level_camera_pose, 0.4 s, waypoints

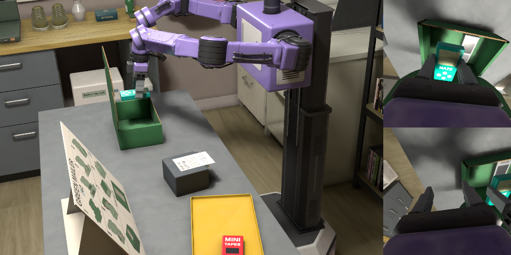R -229 755 1917, -13 99 -4, 25 -1 -97, 70. L -237 776 1762, -15 99 -4, 24 0 -97, 54. Base. Camera 923, -2 47 88, 100 5 0
R443689729487599496525499403070 L441694691485599496524500403054 B500500500

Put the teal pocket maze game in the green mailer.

L437713690485599496524500403051
